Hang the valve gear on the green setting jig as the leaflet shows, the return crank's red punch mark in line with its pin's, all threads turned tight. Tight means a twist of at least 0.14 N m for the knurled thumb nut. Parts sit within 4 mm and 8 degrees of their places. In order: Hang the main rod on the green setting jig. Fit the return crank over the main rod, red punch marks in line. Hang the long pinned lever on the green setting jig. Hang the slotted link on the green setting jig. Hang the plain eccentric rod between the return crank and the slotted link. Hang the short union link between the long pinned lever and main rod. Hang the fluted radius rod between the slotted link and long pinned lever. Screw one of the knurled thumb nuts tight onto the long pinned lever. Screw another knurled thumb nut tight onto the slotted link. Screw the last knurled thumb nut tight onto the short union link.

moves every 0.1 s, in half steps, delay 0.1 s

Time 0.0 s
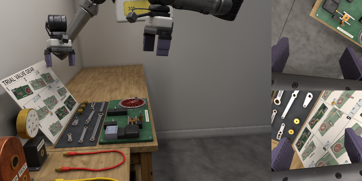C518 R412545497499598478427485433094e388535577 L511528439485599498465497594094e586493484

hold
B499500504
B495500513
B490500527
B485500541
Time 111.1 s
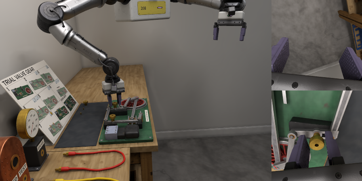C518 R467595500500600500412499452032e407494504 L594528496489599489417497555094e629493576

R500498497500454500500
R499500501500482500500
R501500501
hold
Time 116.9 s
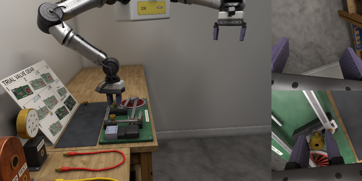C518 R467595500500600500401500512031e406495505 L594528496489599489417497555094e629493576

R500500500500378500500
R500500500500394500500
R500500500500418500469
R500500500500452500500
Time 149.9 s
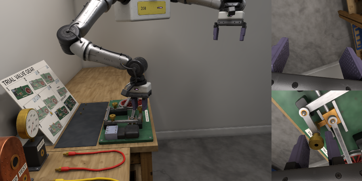C518 R496593476500600500403500524032e425517504 L594528496489599489417497555094e629493576

R500500500500486500500
hold
hold
hold
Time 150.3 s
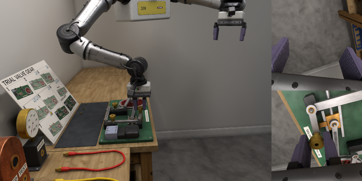C518 R496593476501600500401501513025e425517503 L594528496489599489417497555094e629493576

R500500500500504500500
R500500500500524500500
R500500500500550500500
R500500500500584500500
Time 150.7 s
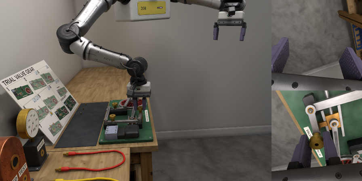C518 R496593476501600500403501524025e425518504 L594528496489599489417497555094e629493576

R500500500500610500500
R500500500500622500500
R500500500501624499500
R500500500501626499500
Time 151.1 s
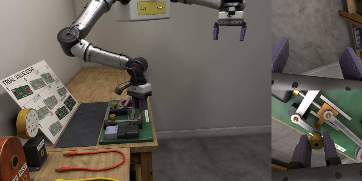C518 R496593476501600499446501584025e425523508 L594528496489599489417497555094e629493576

R500500500501626499500
R500500500501628499500
R500500500501628499500
R499500501503626500500
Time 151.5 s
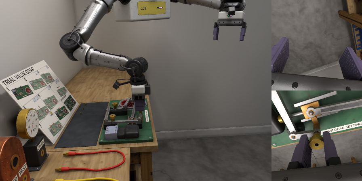C518 R496593476501600499532501595025e426529515 L594528496489599489417497555094e629493576

R499500501503626500500e517542542
R500500500501626499500
R500500500501626499500
R500500500501626499500
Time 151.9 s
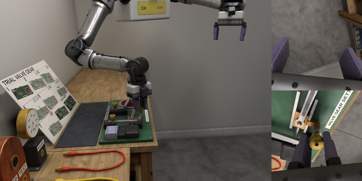C518 R496593476500600499594500534025e430538523 L594528496489599489417497555094e629493576

R500500500501626499500
R499500499500626497500
R499500499500626497500
R499500499500626497500
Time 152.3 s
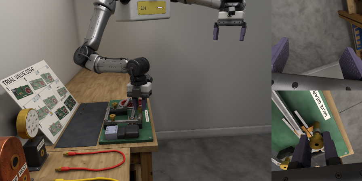C518 R496593476500600499585500448025e438547534 L594528496489599489417497555094e629493576

R499500499500626497500
R499500499500626497500
R499500499500620500500e564528543
R497500500500600500500
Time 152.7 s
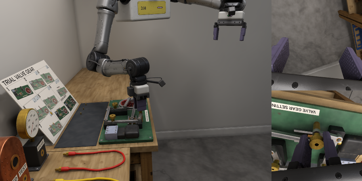C518 R496593476501600500513500401025e451554544 L594528496489599489417497555094e629493576

R497500500500572500500
R497500500500538500500
hold
hold
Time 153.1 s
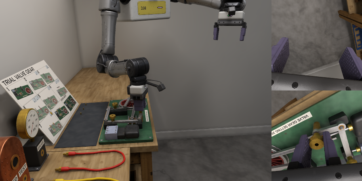C518 R496593476500600499469500405025e457556548 L594528496489599489417497555094e629493576

R497500500500498500510
R497500500500498500506
hold
R500500500
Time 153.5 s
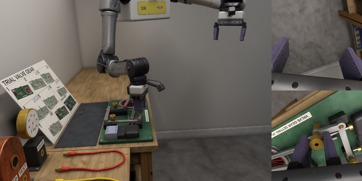C518 R496593476500600499469500405034e457556548 L594528496489599489417497555094e629493576

R503500500500494500500
R503500500500476500500
R500500500500450500500
R500500500499416501500e445482468
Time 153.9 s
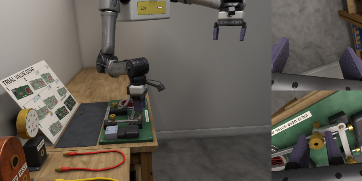C518 R496593476500600499480500402031e454555546 L594528496489599489417497555094e629493576

R500500500499390501500
R499500499500378500500
R501500499500376500500
R501500499500374500500
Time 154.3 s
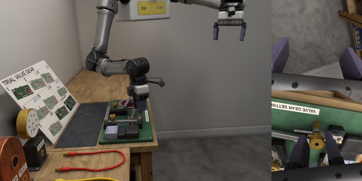C518 R496593476500600499554499416031e441549537 L594528496489599489417497555094e629493576

R500498500500374500500
R500500500500374500500e450452445
R500500500500376500500
R500500500500376500500
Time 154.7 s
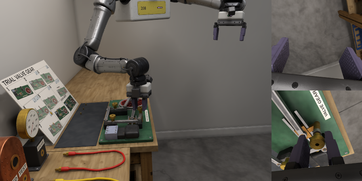C518 R496593476500600499599500490031e431540526 L594528496489599489417497555094e629493576

R500498500500374500500
R500498500500372500500
R500498500500374500500
R500500500500376500500
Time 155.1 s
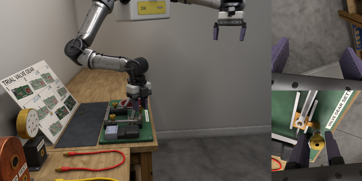C518 R496593476501600499570500571031e426531517 L594528496489599489417497555094e629493576

R500500500500376500500
R500500500500374500500
R501500501500374500500
R500500500497374500500
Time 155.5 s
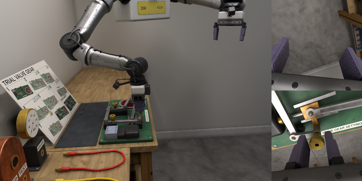C518 R496593476501600500489500599031e425524510 L594528496489599489417497555094e629493576

R500500500499374499500
R500500500500374500500
R500500500499378501500
R500500500499400501500
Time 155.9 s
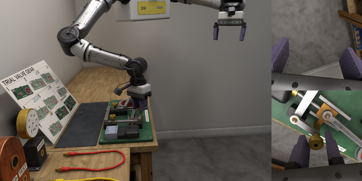C518 R496593476501600500416501554031e425518505 L594528496489599489417497555094e629493576

R500500500500428500469
R500498500500462500500
R500500500500486500500
R500500500
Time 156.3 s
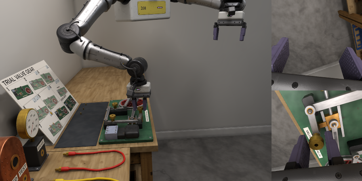C518 R496593476501600500401501513027e425516503 L594528496489599489417497555094e629493576

hold
hold
R499500499500504500500
R499500499500524500500
R500500500500550500500
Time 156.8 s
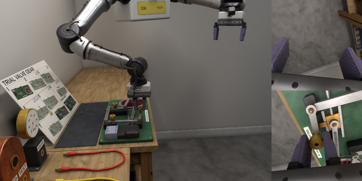C518 R496593476501600500401501515025e425517503 L594528496489599489417497555094e629493576

R500500500500584500500
R499500499501610499500
R499500499501624499500
R499500499501626499500
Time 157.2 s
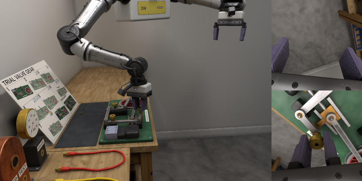C518 R496593476501600500429501570025e425521507 L594528496489599489417497555094e629493576

R499502499501626499500
R499502499503626500500
R497502500503626500500e506538534
R497502500503626500500
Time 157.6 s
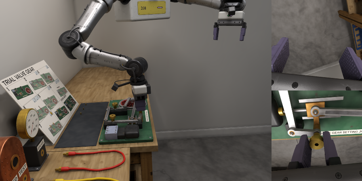C518 R496593476501600500510500599025e425527513 L594528496489599489417497555094e629493576

R497502500500626500500
R499502501501626499500
R499502501501626499500
R499502501501628499500
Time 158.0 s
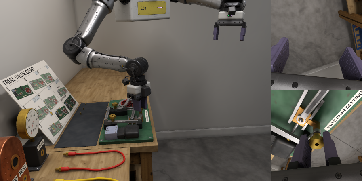C518 R496593476501600499584500555025e428535520 L594528496489599489417497555094e629493576

R499502501501628499500
R499502501501626499500
R499502501503626497500
R500502500503626497500
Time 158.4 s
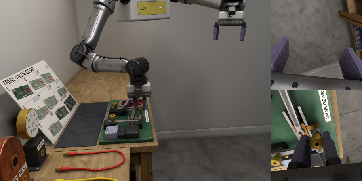C518 R496593476500600498595500469025e434544530 L594528496489599489417497555094e629493576

R500502500501626499500
R500502500500626500500
R499502499500626500500
R499502499501622499500
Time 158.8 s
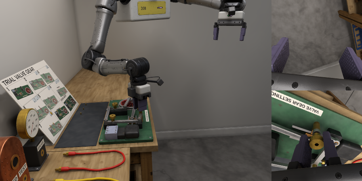C518 R496593476500600499535499406025e446552541 L594528496489599489417497555094e629493576

R497502500501600499500e557522536
R497502500500572500510
R497502500500538500506
R499502499500514500500
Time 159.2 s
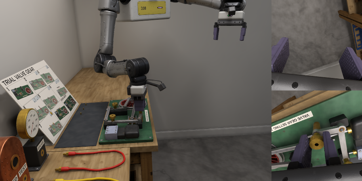C518 R496593476500600499472499404025e456556547 L594528496489599489417497555094e629493576

hold
R504498499500496500500
R503498500500476500500
R500498500500450500500
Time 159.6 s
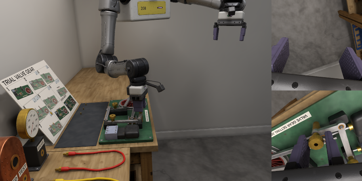C518 R496593476500600500472500404031e455556546 L594528496489599489417497555094e629493576

R500500500500416500500
R501500499499390501500e432472455
R500500500499378501500
R499498499500374500500
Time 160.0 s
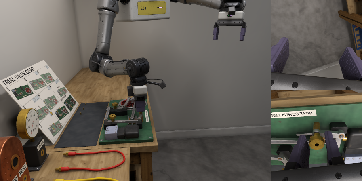C518 R496593476499600499534499406031e443551538 L594528496489599489417497555094e629493576

R500498500501374499500
R500500500500374500500
R500500500500374500500
R503500500500374500500
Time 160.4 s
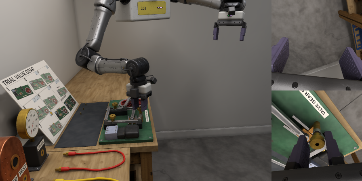C518 R496593476500600499594500467031e433542528 L594528496489599489417497555094e629493576

R500500500500374500500
R500500500500374500500
R500500500500374500500
R501498499500374500500
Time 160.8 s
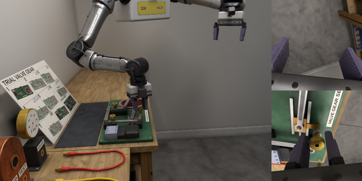C518 R496593476500600499585500553031e427533519 L594528496489599489417497555094e629493576

R500500500500374500500
R500500500500374500500
R500500500500374500500
R500498500500374500500
